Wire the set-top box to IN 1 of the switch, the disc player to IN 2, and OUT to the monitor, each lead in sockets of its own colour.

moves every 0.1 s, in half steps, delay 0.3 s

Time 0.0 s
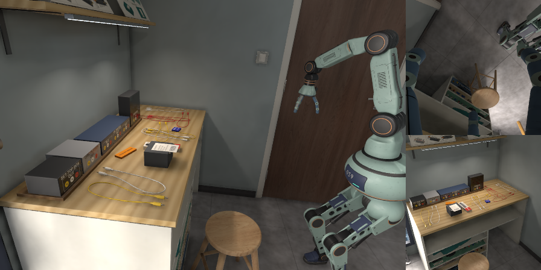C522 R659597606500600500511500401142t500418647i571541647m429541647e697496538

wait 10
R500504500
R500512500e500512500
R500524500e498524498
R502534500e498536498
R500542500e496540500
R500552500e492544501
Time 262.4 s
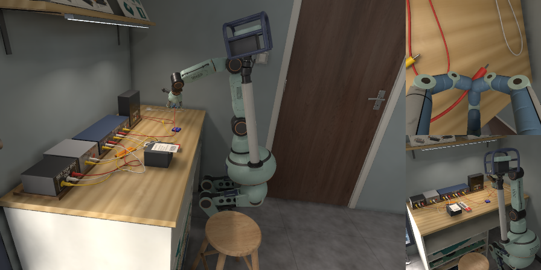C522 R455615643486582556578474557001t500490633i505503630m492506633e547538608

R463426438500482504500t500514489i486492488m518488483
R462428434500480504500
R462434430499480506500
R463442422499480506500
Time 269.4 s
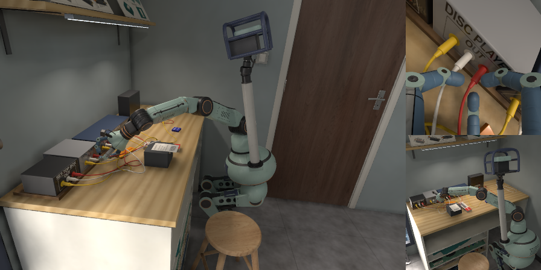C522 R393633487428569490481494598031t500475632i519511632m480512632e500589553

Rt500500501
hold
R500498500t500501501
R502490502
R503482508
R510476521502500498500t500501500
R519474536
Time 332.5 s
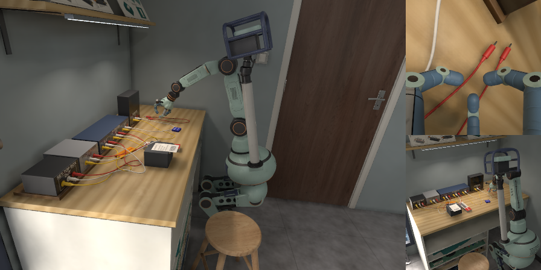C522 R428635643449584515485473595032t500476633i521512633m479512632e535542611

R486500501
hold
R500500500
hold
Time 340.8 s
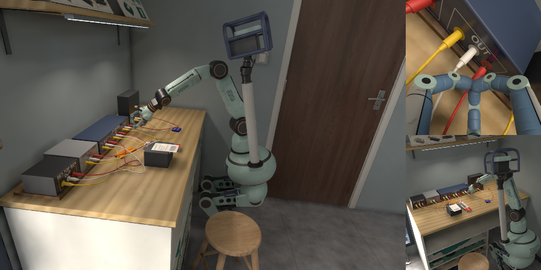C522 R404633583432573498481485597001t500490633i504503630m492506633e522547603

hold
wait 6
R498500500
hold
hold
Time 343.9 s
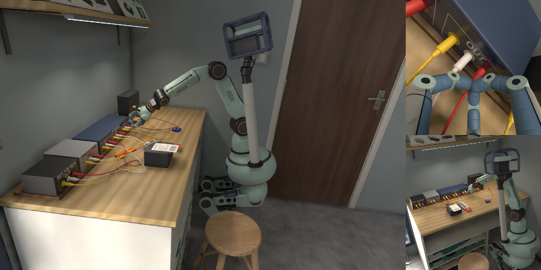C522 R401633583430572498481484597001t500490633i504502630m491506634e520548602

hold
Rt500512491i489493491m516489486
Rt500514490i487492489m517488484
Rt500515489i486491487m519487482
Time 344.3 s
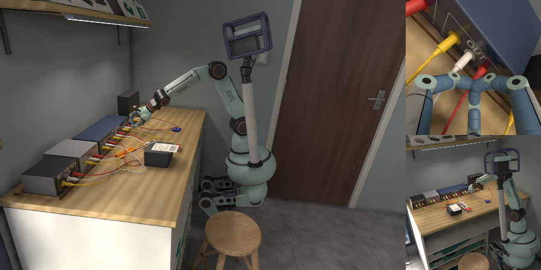C522 R402633583430572498481484597000t500490633i504503631m492506634e520548602

hold
Ri485491487
Rt500513489i487492488m517488483
Rt500503495i497498495m507494491
Rt500491498i511506500m493502496
Rt500485500i516509502m487505498
R500494500t500484502
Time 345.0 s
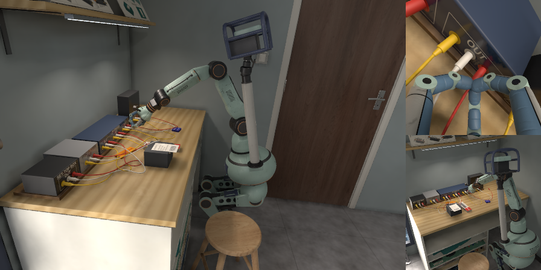C522 R402634583430572498481484597000t500490633i504503631m492507634e520548602

R502486500t500487502m491505502
R505480509t500492500
R508476525t500498499i502501500
R510478547502500496500t500503500
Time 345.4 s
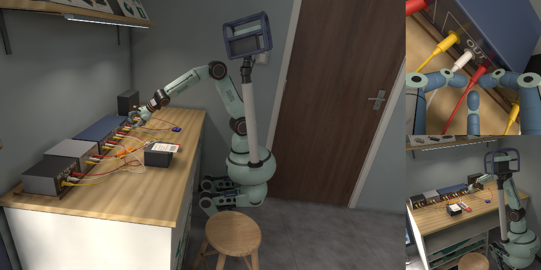C522 R402633583430572498481484597028t500477633i518510632m481511632e521548603

R512488569507502495500t500504500
R514494588507502493500
R517496598507502493500
R517498602507502493500
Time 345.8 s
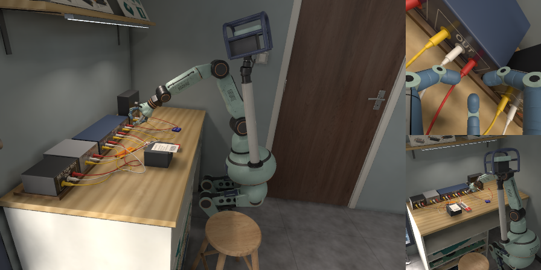C522 R404628591431573499481483597033t500474633i521512632m479512633e525546605

R517498602509502491500
R517498600509504491500
R519500600509504493500
R519500602509502493500
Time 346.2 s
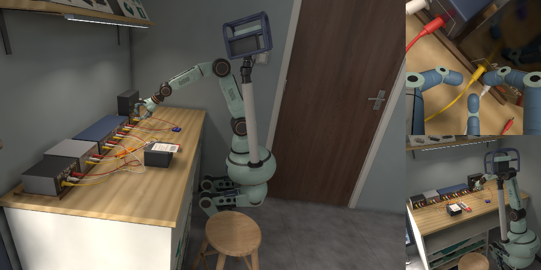C522 R408628612436576503481480596032t500476632i521512632m479512633e528544609

R517502600507504491500
R516510594507504491500
R515522582507502493500
R512530565507502493500
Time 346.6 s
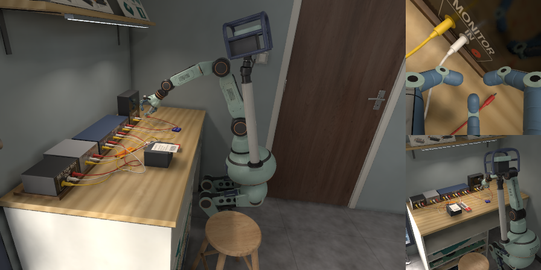C522 R412628634440580509481475595032t500476632i521512632m479512633e528545612

R508530545505504494500
R504522526
R503510510502500498500
hold
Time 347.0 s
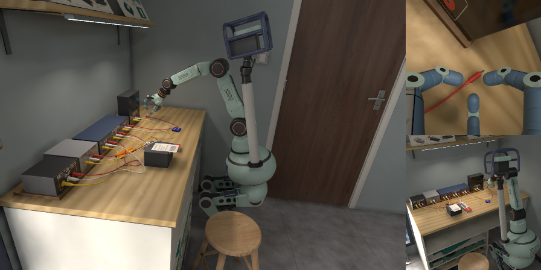C522 R415633651445583513482473594032t500476632i521512632m479512633e524547615

hold
R490520499500502502500t500504500i496498500m504498500
R482538500m504497500
R484538501500502500500t500504500i496498500m504497500
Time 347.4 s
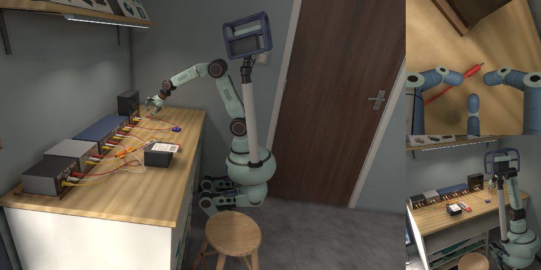C522 R416635653446583514482472594032t500476632i521512632m479512633e523547616

R492528501500502500500t500503500i496498500m504497500
R496518500t500503500i496498500m505498500
R498512500t500503500i496498500m505498500
R500510502t500503501i496497500m505498500
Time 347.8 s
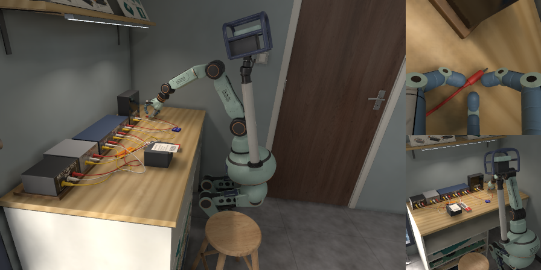C522 R413642653446583515483472595024t500480632i517510632m483510633e519550617

Rt500504501i496497500m504497500
Ri496497500m504497500
Rt500504500i495498500m504497500
Rt500505500i500501500m500500499
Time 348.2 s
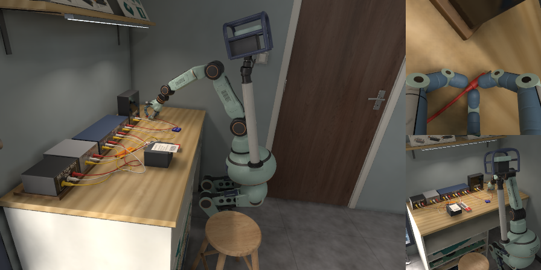C522 R412643653446583515484472595014t500484632i512507633m488507633e518550617

R500506500t500502498i497498498m504498497
R500498500t500503497i495497497m506496495
R500486500
R500472500t500503498m506496496
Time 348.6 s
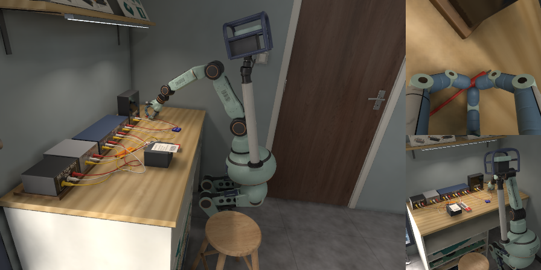C522 R412643653446583515484472595008t500488633i511506632m490506633e518550617

R500466500t500504498i496498498
R500468500m506496496
R500474500t500505497i497498498m507495495
R500484500t500505497i496498498m508495494
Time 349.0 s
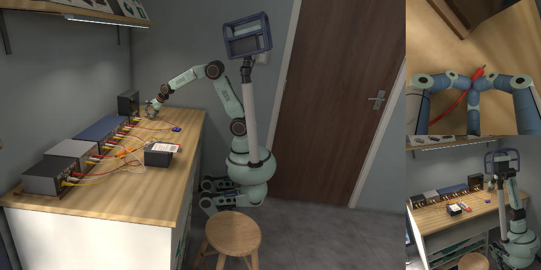C522 R412639653446583515484472595003t500488632i506503630m492505632e520549616

hold
Rt500506496i495498497m510494493
Rt500507496i494497496m510493492
R500498498t500507495m511493491
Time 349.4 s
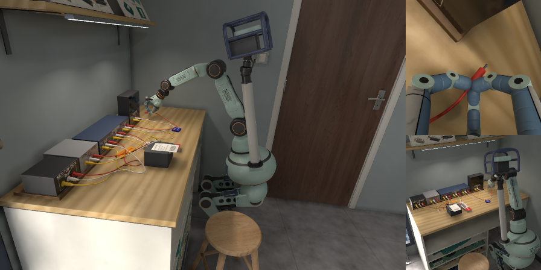C522 R412634653446583515484472595002t500489632i505502629m492505632e521548616

R501488486498498504500t500508495i493496495m512492491
R503476468495498508500
R505470446491496509500t500509494i492496494m513492489
R509474426489494513500
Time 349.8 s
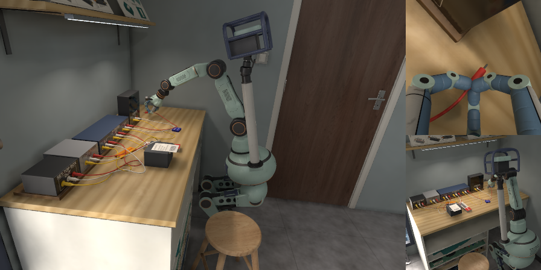C522 R412634653446583515484472595001t500489632i505502629m492505633e522547616

R508486412487492515500
R508500410487492515500
R505512426487494511500t500510493i490495493m514491488
R501520446489496509500t500509494i491496494m513491489
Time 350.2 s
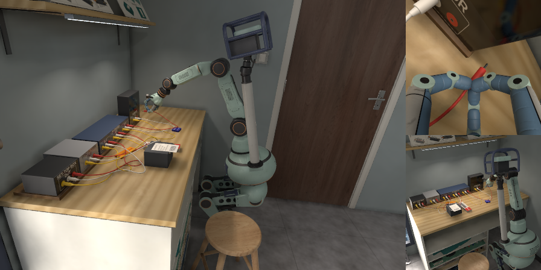C522 R414628639438578508482477596001t500489632i505502629m492505633e530544612

R495524471491496507500
R491524491m514491489
R492514501498498502500
Rt500510493
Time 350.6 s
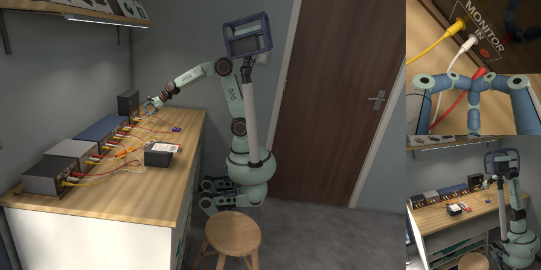C522 R414631624432573499480483597001t500489632i505502630m492505633e531543610

hold
hold
R492500499498502498500
R482498498
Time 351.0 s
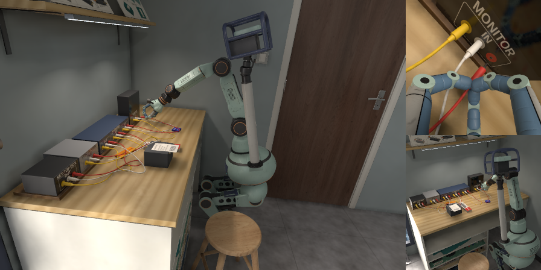C522 R413633624431572497479485597001t500489633i505502630m493505634e529544611

R482500498500502498500
R486500501
R486498501
R488500501
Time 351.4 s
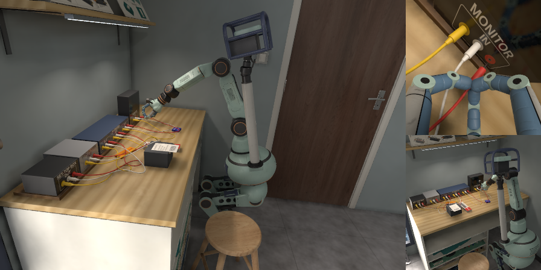C522 R410633624432573497480486597001t500489633i505502630m493505634e527545611

hold
R496500500t500511492i489495491m516490486
Rt500513491i487494490m517489485
Rt500514490i486493489m519488483
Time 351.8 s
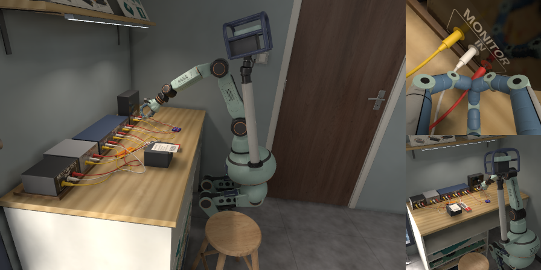C522 R408633624432573497480485597001t500489633i505502630m492505634e526545611

R494500501
R484502503500498504500i486493488m519488482
R474504504499498506500
R480502504502498504500
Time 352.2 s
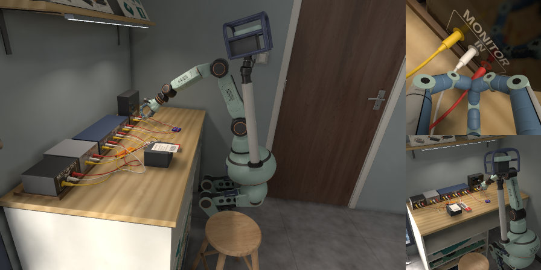C522 R408633624432573497480485597001t500489633i505502630m492505634e525546611

hold
R498502502
R504502500
R504502500
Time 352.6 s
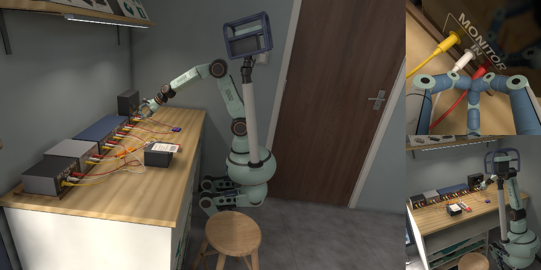C522 R406633624430572496479485597000t500489633i504502630m492505634e524546612

Rt500511492i490495492m515490486
Rt500512491i489494491m517490485
Rt500513490i487494489m518489483
Ri487493489
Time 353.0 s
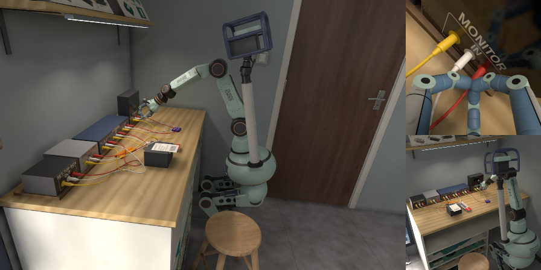C522 R406634625430571496479485597000t500490633i504502630m492505634e524546612

Rt500507493i493497493m512492488
Rt500496498i506504500m498500496
R502500500t500487501i515510502m488506498
R502498500t500486500i515510503m487507499
R504490500t500486501m489506501
R506482505t500491500
R515474511t500497501m498501501
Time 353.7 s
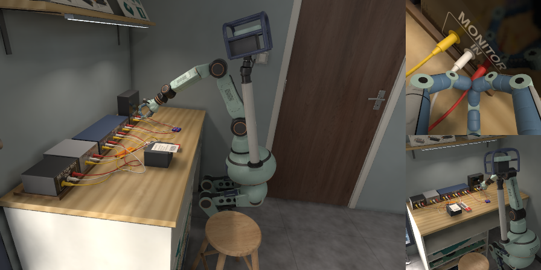C522 R406633625430571496479485597015t500483632i513507631m487508631e524546612

R528470521502498498500t500502500
R547466534507496495500
R564466546509496491500t500503500
R575464555509496491500
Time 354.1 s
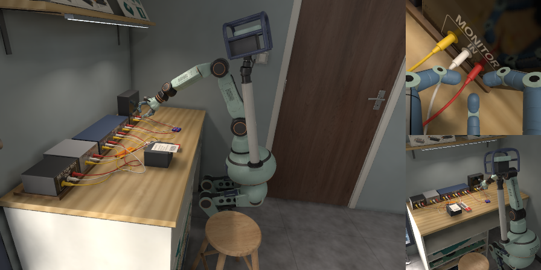C522 R408629626430571496479484597034t500473633i520512632m480512632e529544611

R579464557511496491500
R579464555511496489500
R579464555511496489500
R579466555511496489500
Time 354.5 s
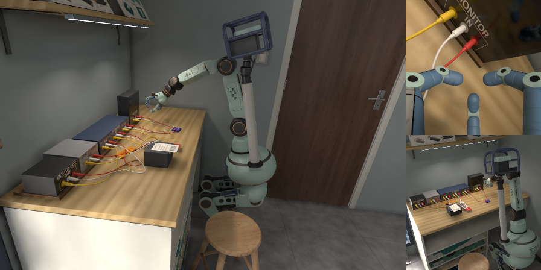C522 R425620638435576499474479594031t500476633i520512632m479512633e541540609

R575466555511496491500
R564470546509496491500
R547478534507498493500
R526488520
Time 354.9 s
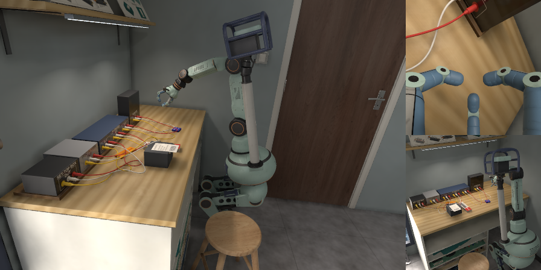C522 R443613650440580503469473591031t500476633i520512632m479512633e551537604

hold
hold
hold
hold
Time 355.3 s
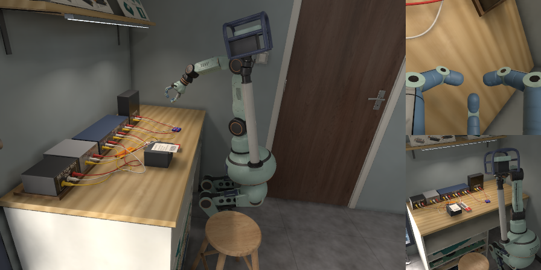C522 R449610655442581505468471590031t500476633i520512632m479512633e553537601

hold
hold
hold
hold
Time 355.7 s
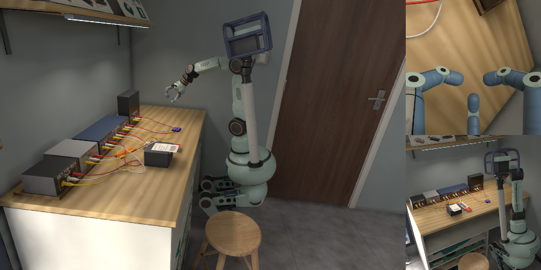C522 R449610655442581505468471590031t500476633i520512632m479512633e553537601

hold
hold
hold
hold
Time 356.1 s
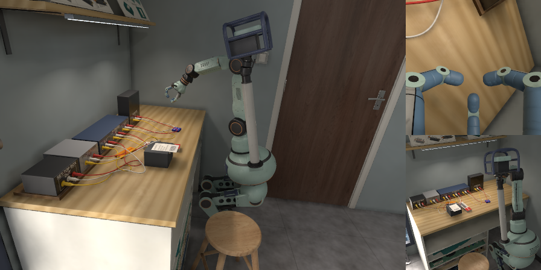C522 R449610655442581505468471590031t500476633i520512632m479512633e553537601

done
